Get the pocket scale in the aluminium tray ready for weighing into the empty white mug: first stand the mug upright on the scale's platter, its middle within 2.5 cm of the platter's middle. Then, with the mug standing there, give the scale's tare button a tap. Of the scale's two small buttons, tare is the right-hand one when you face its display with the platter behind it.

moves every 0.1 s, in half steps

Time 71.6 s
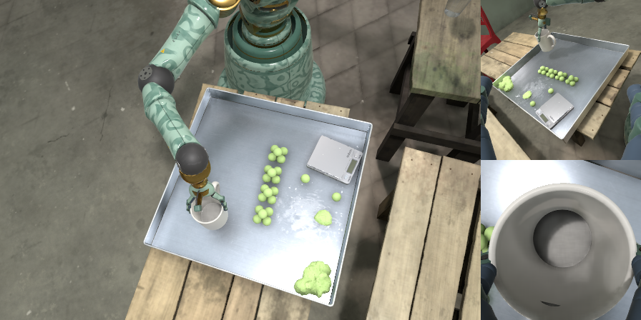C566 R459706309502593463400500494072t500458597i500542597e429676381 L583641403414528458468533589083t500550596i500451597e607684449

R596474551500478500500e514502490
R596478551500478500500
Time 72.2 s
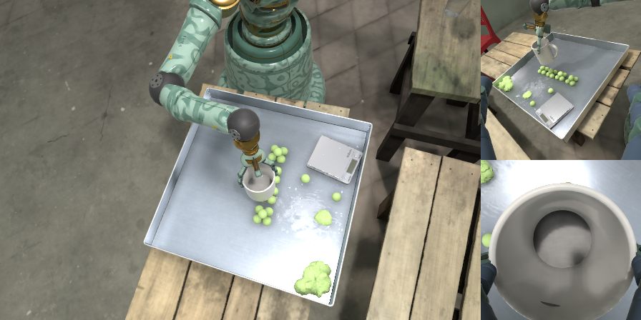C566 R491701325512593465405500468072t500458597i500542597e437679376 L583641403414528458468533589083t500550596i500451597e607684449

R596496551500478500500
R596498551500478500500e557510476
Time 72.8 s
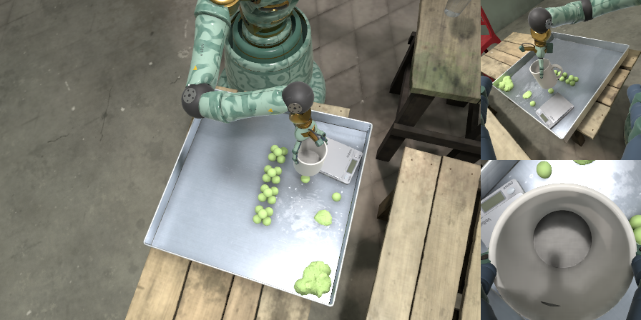C566 R520703340519593468415500448072t500458597i500542597e457684370 L583641403414528458468533589083t500550596i500451597e607684449

R579522544501482498500
R566526535501488498500
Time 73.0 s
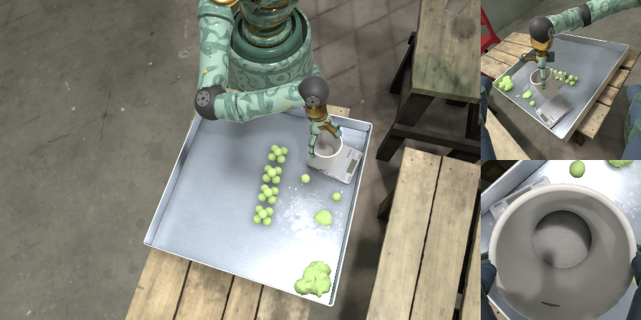C566 R532706346522593471420500440072t500458597i500542597e464686369 L583641403414528458468533589083t500550596i500451597e607684449

R544528525500494500500e535510502
R524526514
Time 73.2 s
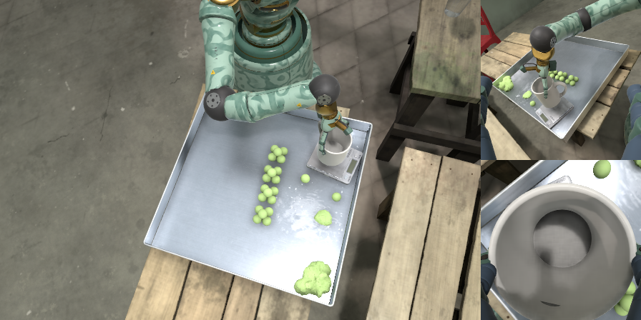C566 R538709349523593471422500438072t500458597i500542597e468687370 L583641403414528458468533589083t500550596i500451597e607684449

R508514506
hold
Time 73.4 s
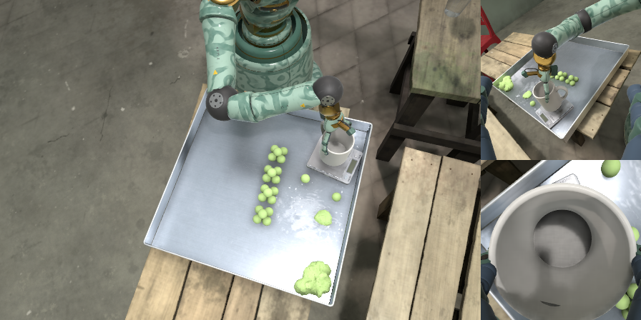C566 R539711349523593471422500438072t500458597i500542597e469688370 L583641403414528458468533589083t500550596i500451597e607684449

hold
hold
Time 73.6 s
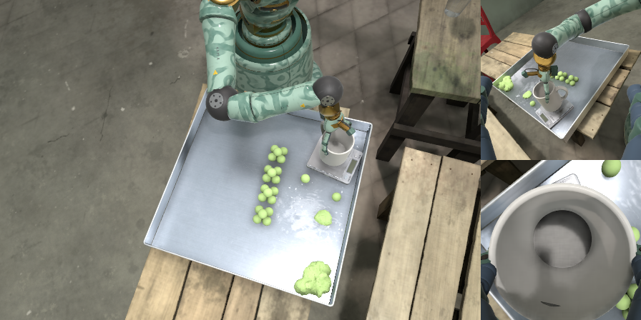C566 R539711349523593471422500438072t500458597i500542597e469688370 L583641403414528458468533589083t500550596i500451597e607684449

hold
hold
R497496501
hold
R497496501
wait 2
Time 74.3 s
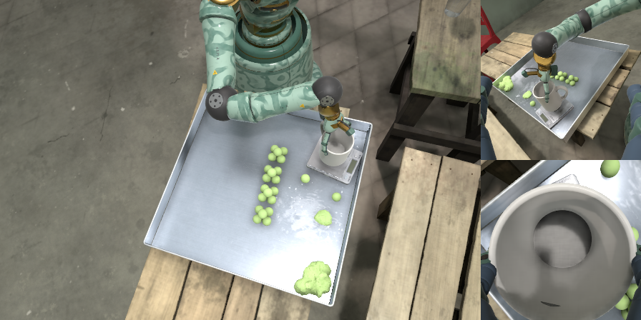C566 R539711349523593471422500438072t500458597i500542597e468688370 L583641403414528458468533589083t500550596i500451597e607684449

R499508502
R499518502
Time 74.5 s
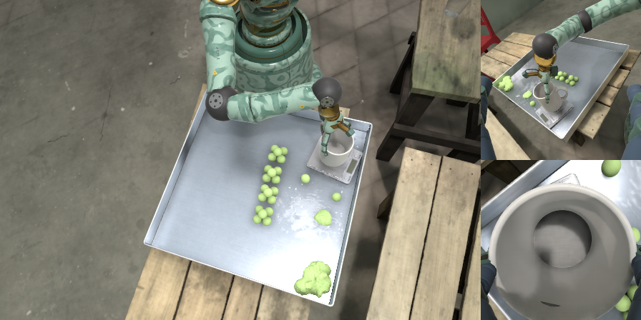C566 R539713349523593471422500438072t500458597i500542597e468688370 L583641403414528458468533589083t500550596i500451597e607684449

R497520501
R497518501
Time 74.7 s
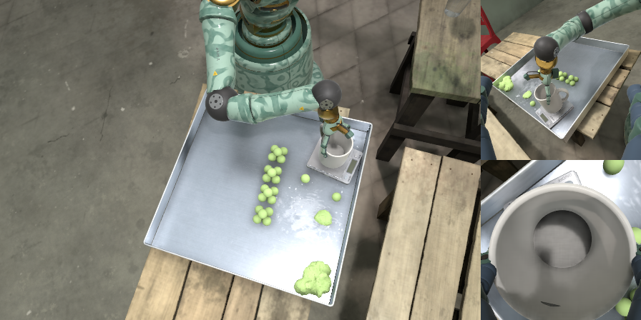C566 R539715349523593471422500438072t500458597i500542597e468690371 L583641403414528458468533589083t500550596i500451597e607684449

R499514502
R499510502
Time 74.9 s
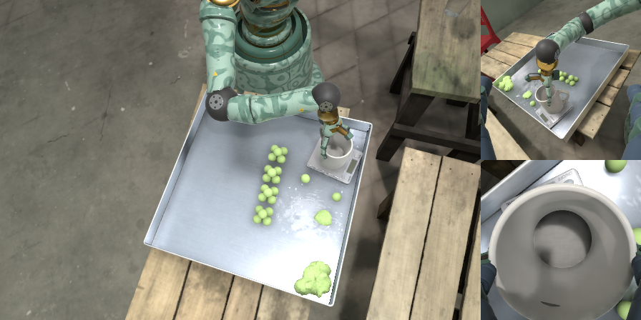C566 R539717349523593471422500438072t500458597i500542597e468690371 L583641403414528458468533589083t500550596i500451597e607684449

hold
R497500501
hold
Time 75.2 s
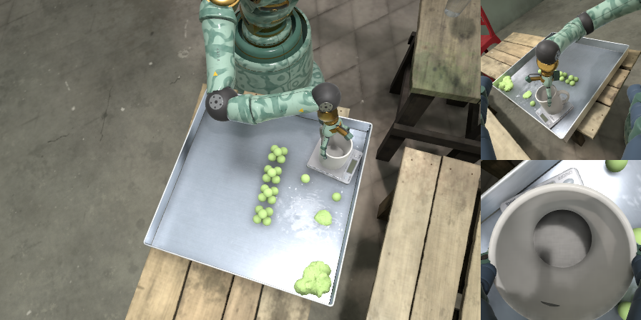C566 R539717349523593471422500438072t500458597i500542597e468691371 L583641403414528458468533589083t500550596i500451597e607684449

hold
R499500502t500527500i500458496
Rt500509501i500485502
Rt500499500i500501500
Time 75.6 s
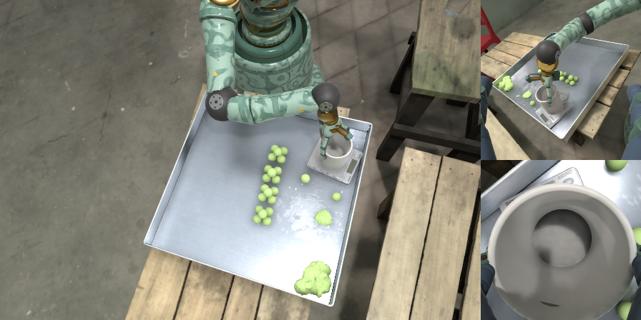C566 R539717349523593471422500438075t500457597i500543597e468691371 L583641403414528458468533589083t500550596i500451597e607684449

Rt500497500i500503500
Rt500496501i500504501
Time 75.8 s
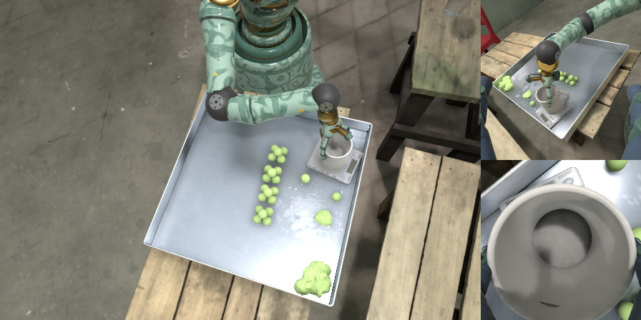C566 R539718349523593471422500438081t500454596i500546597e468691371 L583641403414528458468533589083t500550596i500451597e607684449

Rt500491498i500509498
Rt500492497i500509497
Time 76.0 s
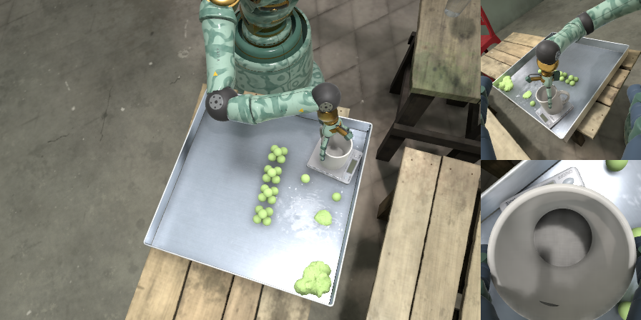C566 R539718349523593471422500438083t500448596i500551596e468691371 L583641403414528458468533589083t500550596i500451597e607684449

Rt500494497
Rt500499499i500501499
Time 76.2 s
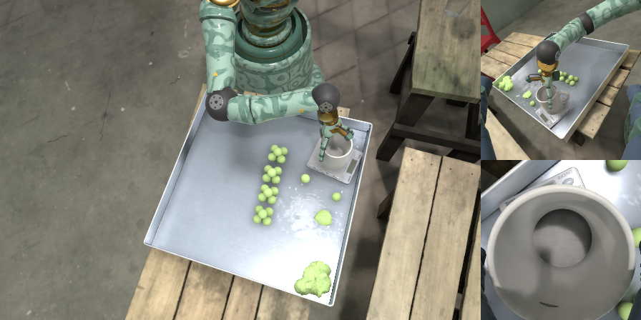C566 R539718349523593471422500438083t500445594i500555594e468691371 L583641403414528458468533589083t500550596i500451597e607684449

Rt500501501i500498501
Rt500502501
hold
R499496502t500496497i500504497
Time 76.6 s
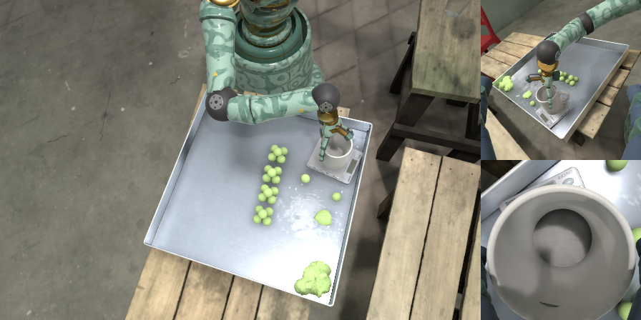C566 R539718349523593471422500438083t500447595i500553595e468691371 L583641403414528458468533589083t500550596i500451597e607684449

R501482503t500494496i500506496
R504464505
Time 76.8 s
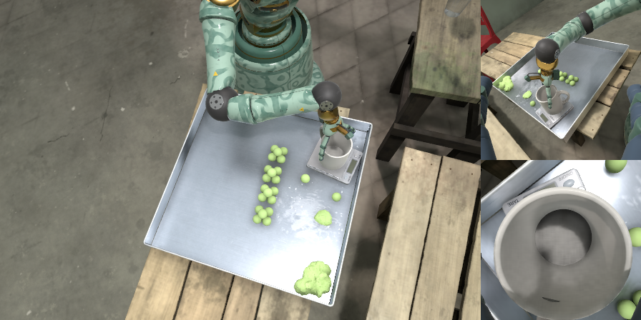C566 R539715349523593471422500438083t500442592i500557593e468690371 L583641403414528458468533589083t500550596i500451597e607684449

R520450516499498502500
R539444532498494503500
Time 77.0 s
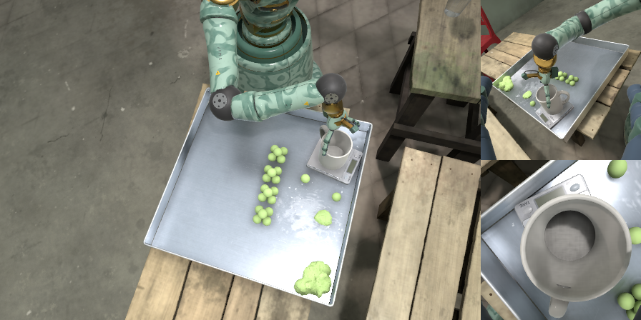C566 R542710351522593471422499437083t500441591i500558591e471688370 L583641403414528458468533589083t500550596i500451597e607684449

R554460544497490508500
R563484550495488511500e574482502
